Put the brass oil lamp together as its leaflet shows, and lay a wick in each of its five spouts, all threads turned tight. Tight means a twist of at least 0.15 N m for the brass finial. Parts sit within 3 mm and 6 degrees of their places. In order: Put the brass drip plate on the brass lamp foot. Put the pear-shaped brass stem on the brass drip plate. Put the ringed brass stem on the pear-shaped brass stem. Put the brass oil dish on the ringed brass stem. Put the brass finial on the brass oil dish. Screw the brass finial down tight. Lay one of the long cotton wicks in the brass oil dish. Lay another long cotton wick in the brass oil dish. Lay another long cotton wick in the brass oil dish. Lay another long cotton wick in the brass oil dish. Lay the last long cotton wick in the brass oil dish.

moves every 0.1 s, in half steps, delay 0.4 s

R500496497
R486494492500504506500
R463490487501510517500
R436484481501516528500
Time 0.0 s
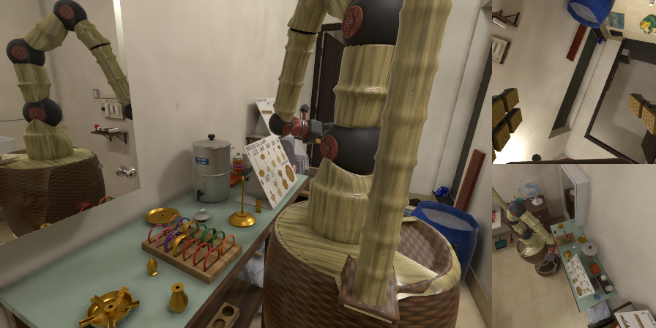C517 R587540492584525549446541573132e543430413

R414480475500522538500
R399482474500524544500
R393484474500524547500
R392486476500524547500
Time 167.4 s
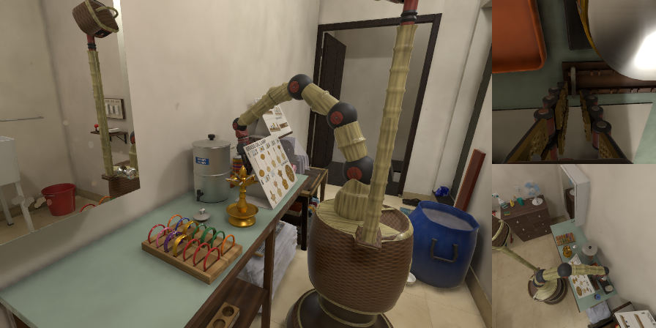C517 R509611585524596487545500589011e560492532

R501504499
R501502499
hold
R501498499
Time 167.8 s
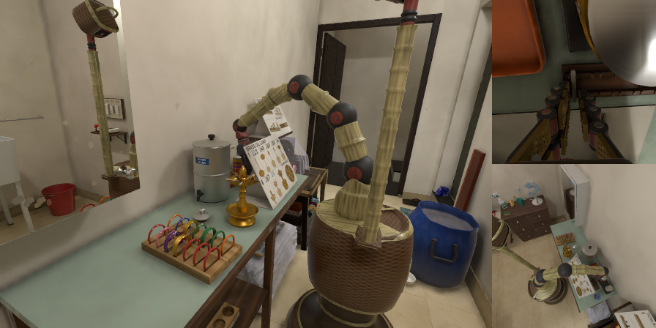C517 R508613585524596487546500589011e559492533

R501498499501500501489
hold
R501496499500500500500
hold
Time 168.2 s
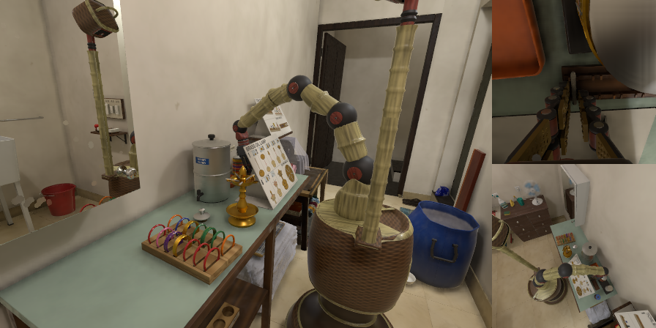C517 R508614585524596487546500589011e559493533

hold
hold
hold
hold
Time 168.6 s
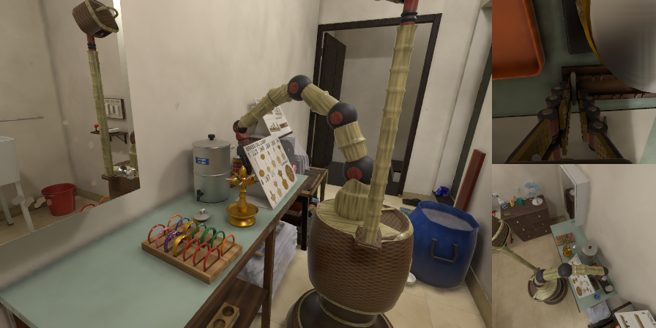C517 R509614585524596487546500589006e559493533

hold
hold
R501470499
R501442496
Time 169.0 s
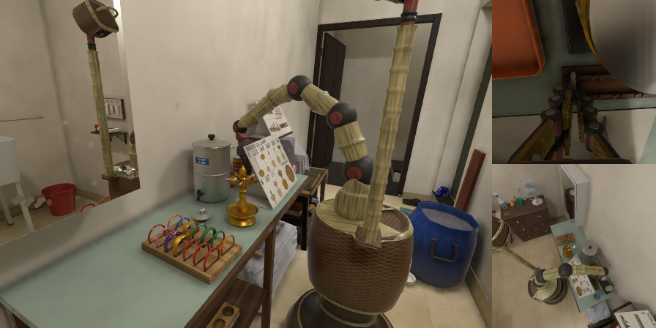C517 R508614585524596487546500589005e559493533

R500412489
R498400479
R493392466
R489394456
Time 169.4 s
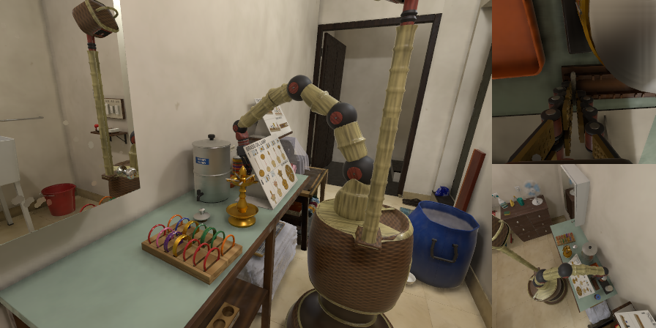C517 R508608585524596487546500589004e561490531

R487396449
R486398445
R486398445
R486398445499498499500
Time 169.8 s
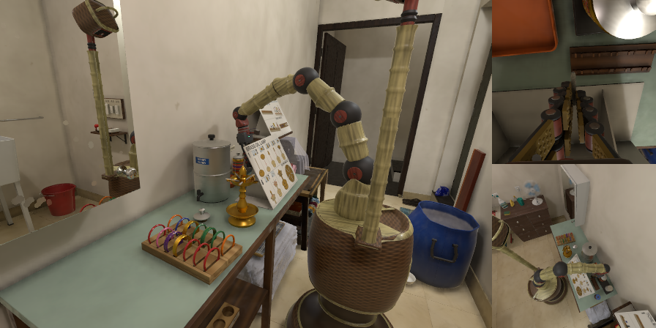C517 R507590580524596488546500589004e566482524

R487398447
R488398445
R490400441
R490406435
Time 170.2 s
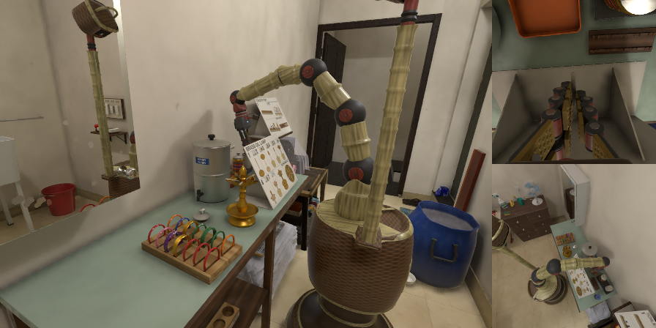C517 R504569570524596488546499589004e570475515

R492420421
R496436408
R501460397497500497500
R504476391
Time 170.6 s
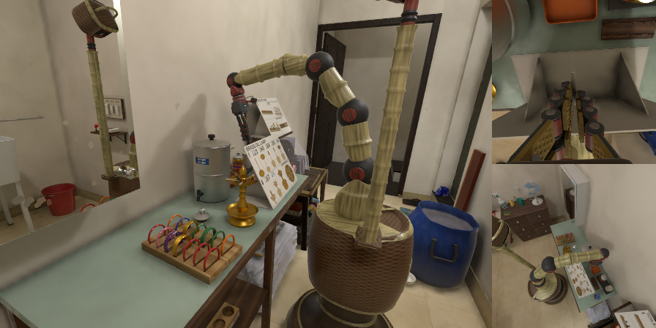C517 R501549558524596488545499589004e573471508

R507490388
R508496387
R512500388
R515504388
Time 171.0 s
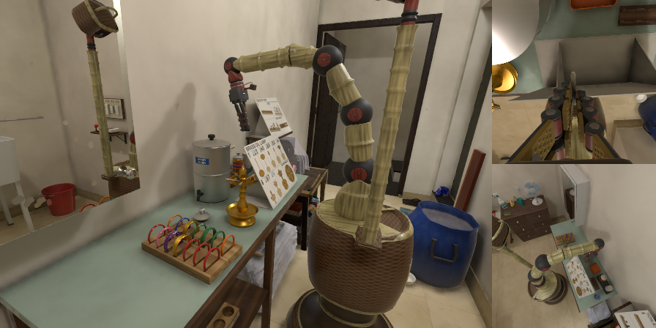C517 R500538538525596488545499589004e578467499

R518510388
R521514390497500500500
R527522393
R531528394
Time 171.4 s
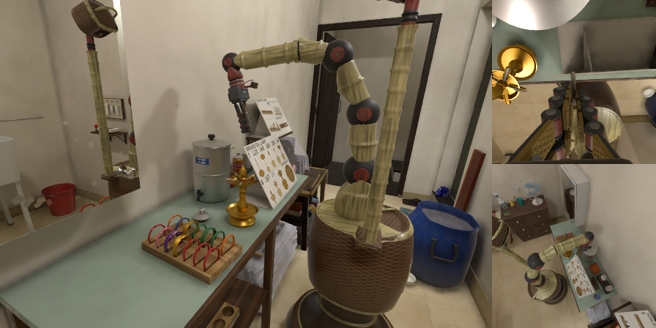C517 R502537515526596489545499589004e585464491

R534532397497500500500
R535534399
R534540400
R531546406497500500500
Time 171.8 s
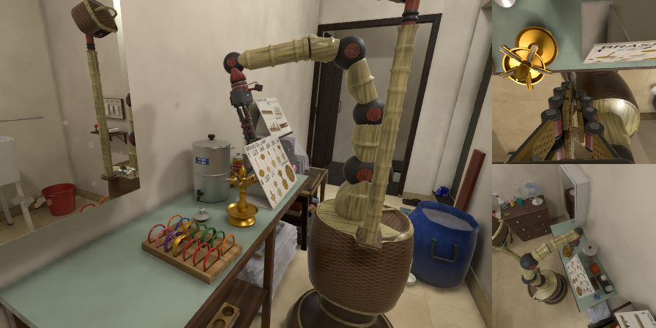C517 R506541492526596488545499589004e593462485

R519558427
R504572455
R485570486
R478560506
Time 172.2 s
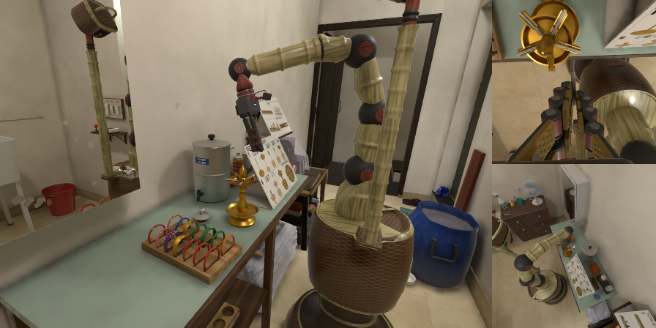C517 R512549471526596489544499590004e598462482

R478542512
R485526510
R492510506
hold
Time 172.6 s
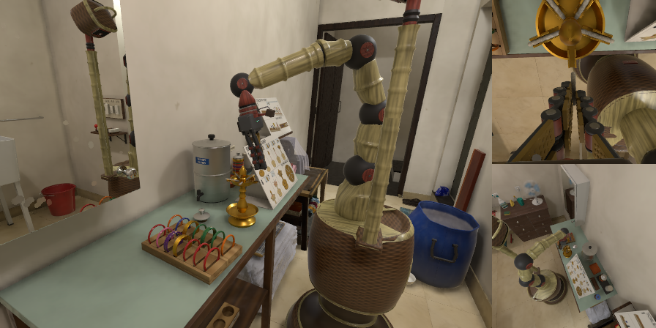C517 R512563463527596488544499590004e592464481

hold
R504498501
hold
hold
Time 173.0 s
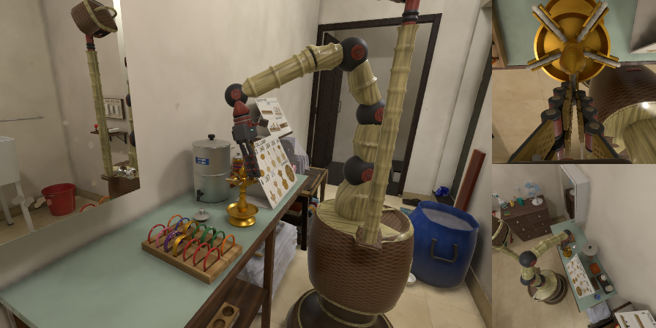C517 R509569465526596487545500590004e589465481

hold
hold
hold
R504496501
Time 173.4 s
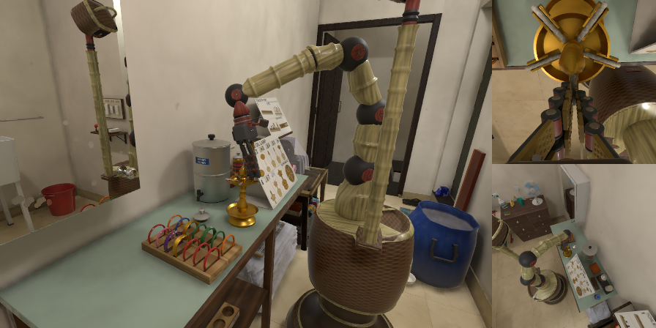C517 R509569465526596487544500590004e589465481

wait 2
R501496501
hold
R501500501
R500504503
R497506503
R496508504
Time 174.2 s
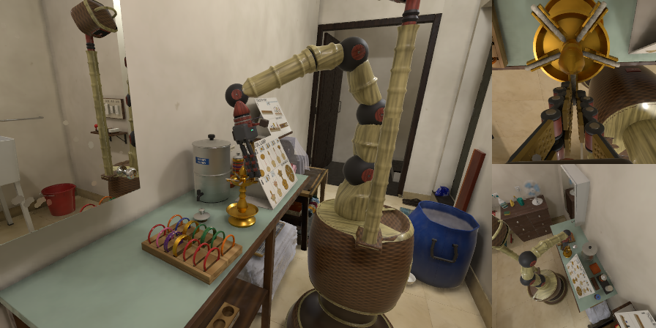C517 R509568465526596487544500590004e589465481

R497508503
R501508501
R503506500500500500510
R504502501499500499508
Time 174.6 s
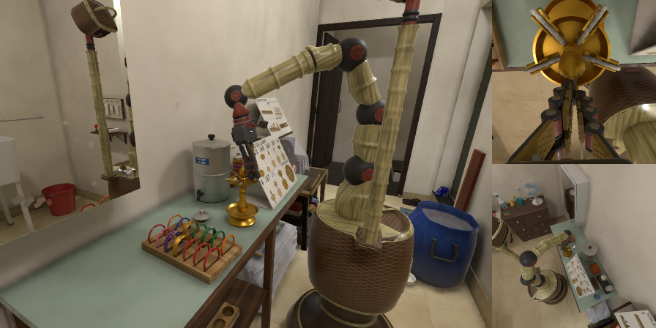C517 R508571466526596487544500590004e588465481

hold
R501496501499500501500
hold
hold
